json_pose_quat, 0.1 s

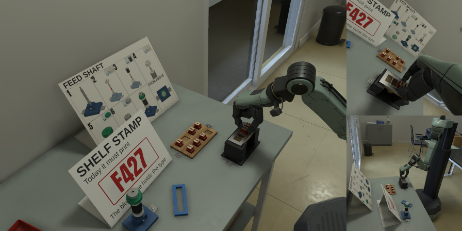R 584 41 97, 2 -1 -100, 90 -43 3, 5, tips 21 39 148, 21 72 150, 9 54 76, -14 51 67. Camera 584 774 749, 25 -73 -64, -96 -27 -7
{"arm": {"position": [0.584, 0.041, 0.097], "rotation": [0.011, 0.845, 0.535, 0.008], "gripper": 0.005, "thumb": [0.021, 0.039, 0.148], "index": [0.021, 0.072, 0.150], "middle": [0.009, 0.054, 0.076], "ring": [-0.014, 0.051, 0.067]}}

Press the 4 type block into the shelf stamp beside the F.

{"arm": {"position": [0.584, 0.041, 0.095], "rotation": [0.006, 0.841, 0.540, 0.005], "gripper": 0.006, "thumb": [0.021, 0.038, 0.148]}}
